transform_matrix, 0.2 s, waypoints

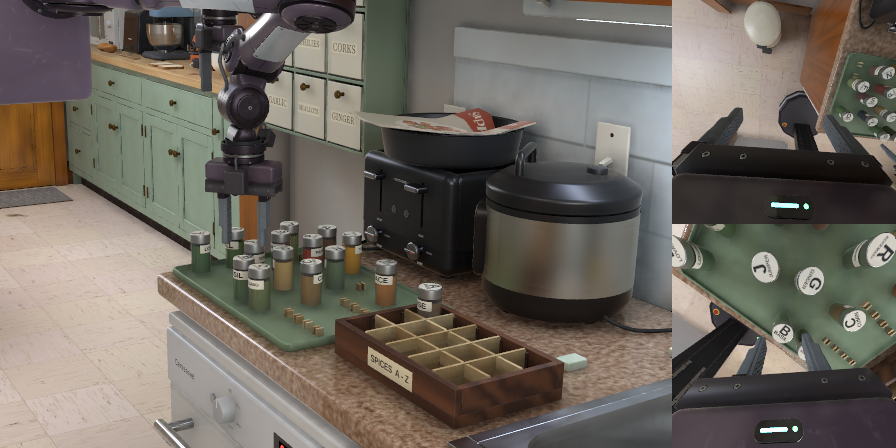R 351 -141 110, 0 0 -100, 67 -74 0, 48. L 510 243 291, 0 0 -100, 0 -100 0, 110. Base. Camera -370 -1468 527, 54 80 -25, 83 -55 1
right matrix: 0.744 0.669 0.002 0.351 0.669 -0.744 0.002 -0.141 0.003 0.000 -1.000 0.110; gripper: 0.048
left matrix: 1.000 0.000 -0.002 0.510 0.000 -1.000 0.000 0.243 -0.002 0.000 -1.000 0.291; gripper: 0.110
base: 0.000 0.000 0.000

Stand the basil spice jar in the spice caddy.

right matrix: 0.740 0.673 -0.003 0.349 0.673 -0.740 0.004 -0.138 0.001 -0.005 -1.000 0.103
left matrix: 1.000 0.000 -0.001 0.510 0.000 -1.000 0.001 0.242 -0.001 -0.001 -1.000 0.291
